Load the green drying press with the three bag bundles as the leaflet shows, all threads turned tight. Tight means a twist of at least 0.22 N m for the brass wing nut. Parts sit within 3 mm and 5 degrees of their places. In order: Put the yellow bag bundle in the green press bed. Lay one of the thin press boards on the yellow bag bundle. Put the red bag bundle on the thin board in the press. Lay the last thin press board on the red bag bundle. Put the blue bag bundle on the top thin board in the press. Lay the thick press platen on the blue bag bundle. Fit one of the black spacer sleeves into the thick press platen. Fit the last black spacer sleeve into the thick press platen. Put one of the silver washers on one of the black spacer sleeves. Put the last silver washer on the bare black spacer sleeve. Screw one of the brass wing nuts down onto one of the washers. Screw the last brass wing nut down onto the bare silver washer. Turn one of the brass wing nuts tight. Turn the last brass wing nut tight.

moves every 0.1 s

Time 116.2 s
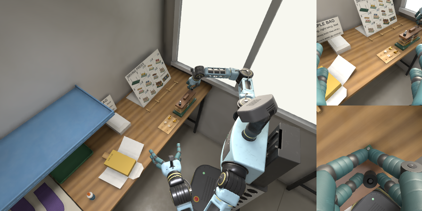C552 R558769518490594532596501529000t519492631i519505630m481517631r481486631e640723494 L504705350476532592597501524112t519566631i519434631m481434631r481566631e541753270

R501506499
R501506499
R501506499
R501507500
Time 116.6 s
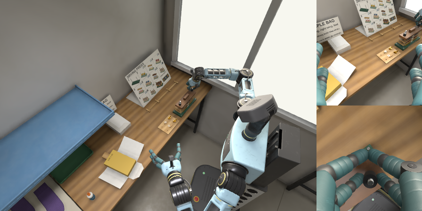C552 R558771517490594532596501529000t519492631i519505630m481517631r481486631e640723494 L504705350476532592597501524112t519566631i519434631m481434631r481566631e541753270

R501507500
R501507500
R501506499t500501499
R501504499t500497500i500502500m500497499r500502499
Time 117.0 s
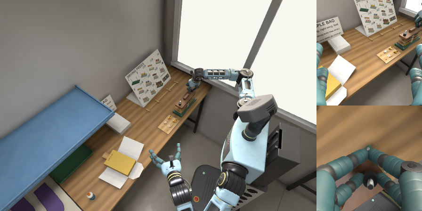C552 R558774518490594532596501529000t519492630i519505630m481517631r481486631e640723494 L504705350476532592597501524112t519566631i519434631m481434631r481566631e541753270

Rt500489501i500512501m500502500r500496500
Rt500485501i500519501m500506500r500492500
Rm500507500r500492500
hold
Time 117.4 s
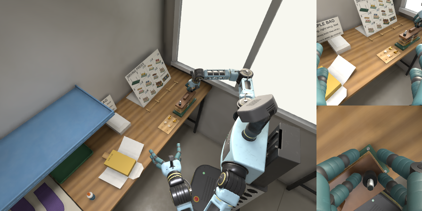C552 R558774517490594532596501529025t519479631i519520631m481521631r481480631e640724494 L504705350476532592597501524112t519566631i519434631m481434631r481566631e541753270

Rm500503500
Rm500501500
hold
Rt500501500i500499500
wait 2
R500493499
R500484499
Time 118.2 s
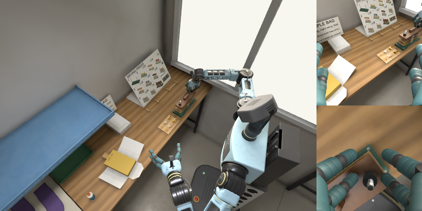C552 R558774517490594532596501529030t519477631i519523631m481523631r481477631e640723494 L504705350476532592597501524112t519566631i519434631m481434631r481566631e541753270

R501469499
R500457498t500506500i500494500m500494500r500506500
R495454493499500500500
R488459485498500501500t500506500i500494500r500506500
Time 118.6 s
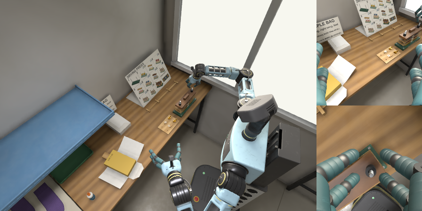C552 R558762517489594532596501529022t519481631i519520631m481520631r481480631e639722494 L504705350476532592597501524112t519566631i519434631m481434631r481566631e541753270

R476475472496501504500t500505500i500494500m500494500r500506500e477498504 Le500500500
R467490461494501507500t500503499i500495499m500495499r500505499
R461501453493502510500t500507498i500490497m500490497r500510497
R459505450492502512500t500501500i500499500m500498500r500501500
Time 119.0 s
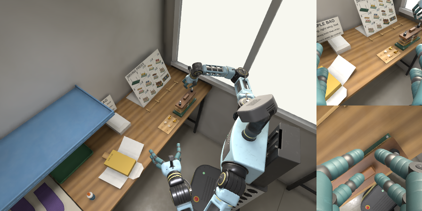C552 R547756506483595527596509527010t519487631i519513631m481514631r481487631e631722495 L504706350476533592597501525112t519566631i519434631m481434631r481566631e541753270

R458506449492502512500
R457506449493503510500
R456506449493503507500
R456507449493504504500t500499500
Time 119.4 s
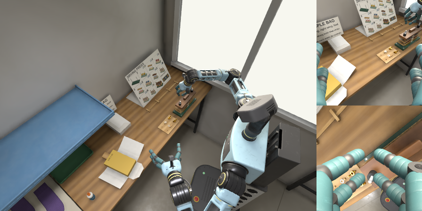C552 R532758488473594520595522523011t519487631i519514631m481513631r481486631e619725495 L504705350476533592597501525112t519566631i519434631m481434631r481566631e541753270

R456507449491504498500m500501500
R457506450490504492500
R458505452489504486500
R461506456490503483500
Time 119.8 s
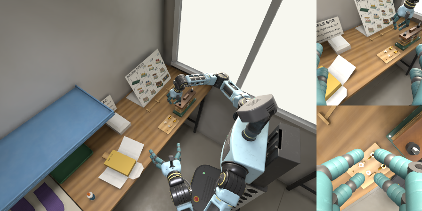C552 R517760471481598510597517515012t519486631i519514631m481514631r481486631e597727490 L504705350476533592597501525112t519566631i519434631m481434631r481566631e541753270

R467514462491503484500
R473525469493502486500
R483541480495502491500
R492554490
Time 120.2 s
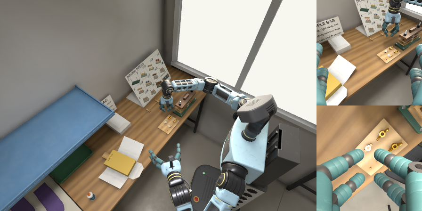C552 R507768459500600501599500512012t519486631i519514631m481514631r481486631e580729478 L503706350476532592597501525112t519566631i519434631m481434631r481566631e541753270

R499560498
R502559501
R502546501
R502532501
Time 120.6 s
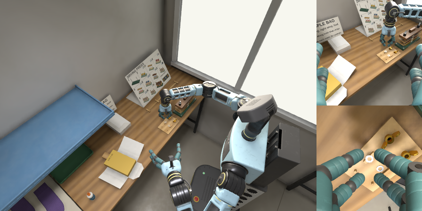C552 R506788459501600500599499511012t519486631i519514631m481514631r481486631e580737477 L504706350476532592597501524112t519566631i519434631m481434631r481566631e541754270

R501517500
hold
hold
hold
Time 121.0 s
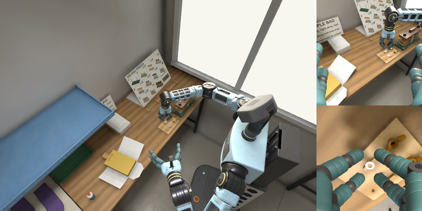C552 R506792459500600500599500511012t519486631i519514631m481514631r481486631e581738477 L503706350476532592597501524112t519566631i519434631m481434631r481566631e541754270

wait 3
R502499501
hold
R502500501
hold
hold
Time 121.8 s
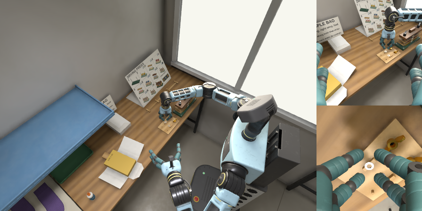C552 R506792459500600500599500511012t519486631i519514631m481514631r481486631e581738477 L503706350476532592597501524112t519566631i519434631m481434631r481566631e541754270

hold
R501504501
R501508501500499500500
R501513501
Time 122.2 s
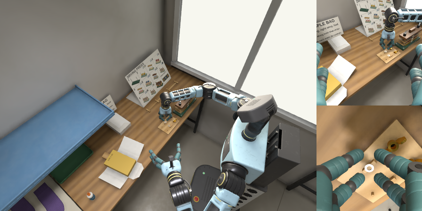C552 R506794459500600500599500512012t519486631i519514631m481514631r481486631e581739477 L503706350476532592597501524112t519566631i519434631m481434631r481566631e541754270

R501514501t500505500i500495500m500495500r500505500
R501512500
R501509500t500505500i500495500m500495500r500506500
R501505500t500505500i500494500m500495500r500506500
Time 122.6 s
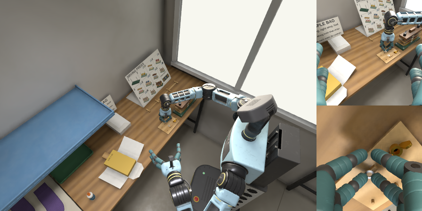C552 R506798459500600500599500512002t519491631i519509631m481509631r481491631e581740476 L503706350476532592597501524112t519566631i519434631m481434631r481566631e541754270

Rt500505500i500495500m500495500r500506500
Rt500503500i500497500m500497500r500502500
Rt500503498i500494497m500494497r500506497
Rm500495497
Ri500495497
hold
Rt500503499
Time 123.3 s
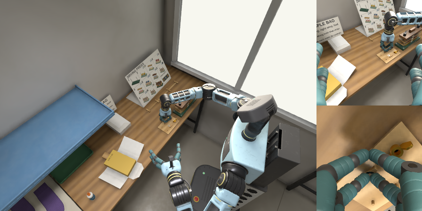C552 R506798459500600500599500512000t519494631i519506631m481508631r481493631e581741476 L503706350476532592597501524112t519566631i519434631m481434631r481566631e541754270

hold
Rr500505498
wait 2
R501495500
R501488500
R504474503501500503500t500502499
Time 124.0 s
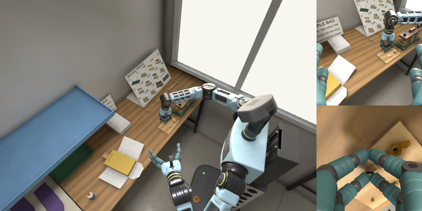C552 R506796459500600500599500512000t519494631i519506631m481508631r481493631e581740477 L503706350476532592597501524112t519566631i519434631m481434631r481566631e541754270

R509460507502500508500
R518451515503500511500
R528449523504500513500i500496498
R535451530504500510500
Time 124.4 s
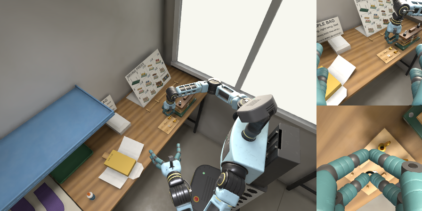C552 R512780465487599504598512512000t519493631i519506631m481508631r481493631e590735484 L503706350477532592597501524112t519566631i519434631m481434631r481566631e541754270

R539455535503500504500
R540459538500500496500
R541461539497500490500t500502499
R538469536495500487500
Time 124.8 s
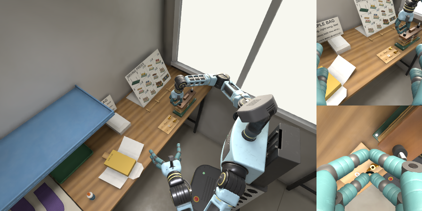C552 R525766477490599504599509512000t519493630i519506630m481508631r481493631e603730491 L504706350477532592597501524112t519566631i519434631m481434631r481566631e541754270

R534478532495500488500
R525492523496500491500
R515504514i500497499
R508509506
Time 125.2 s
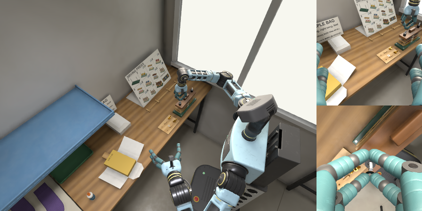C552 R533764485499600500599501512000t519493630i519506631m481508631r481493631e607727493 L504705350476532592597501524112t519566631i519434631m481434631r481566631e541754270

hold
hold
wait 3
R500499499
R499500499
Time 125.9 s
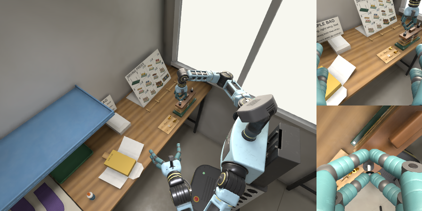C552 R534765485500600500599500512000t519493630i519506631m481508631r481493631e608728493 L504705350476532592597501524112t519566631i519434631m481434631r481566631e541754270

R499502499
R500504499
R501505499
R501505500t500501499m500495498
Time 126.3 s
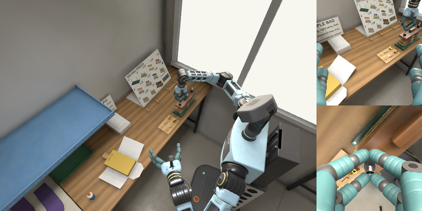C552 R533767485500600500599500512000t519493630i519506631m481508631r481493631e608728493 L504706350476532592597501524112t519566631i519434631m481434631r481566631e541754270

R501503500t500498500i500501499m500499499r500500499
Rt500492501i500508500m500505500r500494500
Rt500490501i500511501m500508500r500491500
Rm500509501
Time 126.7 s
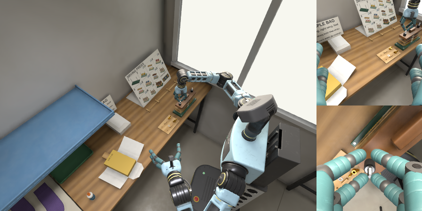C552 R533767485500600500599500512009t519487631i519512631m481511631r481489631e608728493 L504705350476532592597501524112t519566631i519434631m481434631r481566631e541754270

Rm500506500r500494500
Rt500499500i500502500
Rm500501500
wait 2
R502501497500495500500
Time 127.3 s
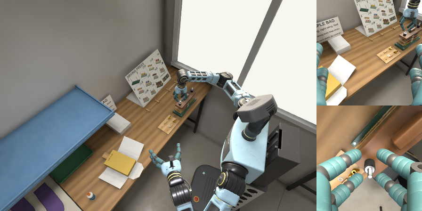C552 R533767485500600500599500512018t519483631i519517631m481517631r481484631e608728493 L504706350476532592597501524112t519566631i519434631m481434631r481566631e541754270

R503503494500489500500
R503506492500482500500
R503508493500480500500
R503510496500483500500
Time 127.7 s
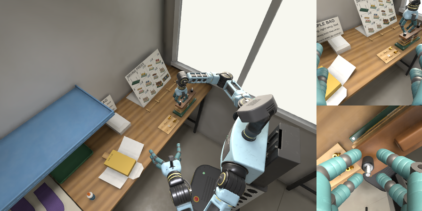C552 R534770482500600500595500531018t519483631i519517631m481517631r481484631e608729493 L504705350476532592597501524112t519566631i519434631m481434631r481566631e541754270

R503510499500489500500
R503507502
R503503504
R503501504
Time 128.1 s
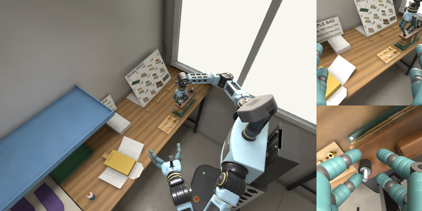C552 R534772483500600500593500538018t519483631i519517631m481517631r481483631e609730493 L504705350476532592597501524112t519566631i519434631m481434631r481566631e541754270

hold
hold
hold
R501495500
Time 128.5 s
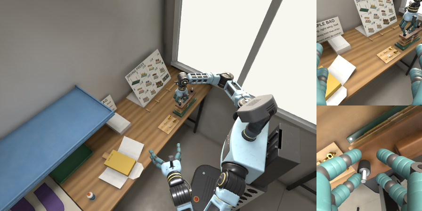C552 R535772483500600500593500538018t519483631i519517631m481517631r481483631e610730493 L504706350476532592597501524112t519566631i519434631m481434631r481566631e541754270

R501490500
R501486499r500501500
R501485499
hold
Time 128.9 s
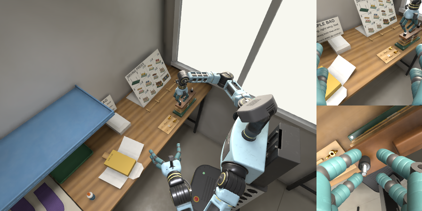C552 R535768483500600500593500538018t519483631i519517631m481517631r481483631e609729493 L504705350476532592597501524112t519566631i519434631m481434631r481566631e541754270

R501494500
R501498500
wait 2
Rt500498501i500502501m500502501r500497501
Rt500486503i500514503m500514503r500486503
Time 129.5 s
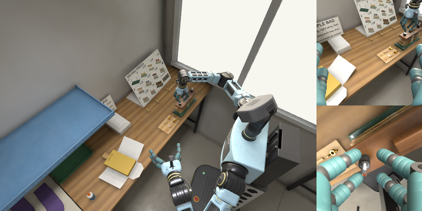C552 R535767483500600500593500538019t519482632i519518632m481518632r481483632e609728493 L504705350476532592597501524112t519566631i519434631m481434631r481566631e541754270

Rt500470504i500532504m500532504r500468504
Rt500458500i500543500m500543500r500457500
Rt500466497i500538497m500538497r500462497
Rt500478495
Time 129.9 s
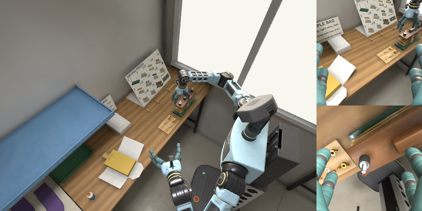C552 R535767483500600500593500538102t519440633i519558633m481559633r481442633e609728493 L504706350476532592597501524112t519566631i519434631m481434631r481566631e541754270

Rr500488497
hold
hold
R501493499
R499487496500500501500t500506501i500495500m500495500r500506500
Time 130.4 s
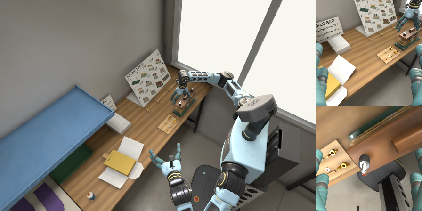C552 R535767483500600500593500538112t519434631i519565631m481566631r481434631e609728493 L504706350476532592597501524112t519566631i519434631m481434631r481566631e541754270

R494484484502497504500t500513501i500489500m500488500r500512500
R489485471503493506500i500489500
R485491461505489510500t500510499i500490499m500490499r500510499e489498497
R483496456506486512500t500510499i500490499m500490499r500510499e489498497
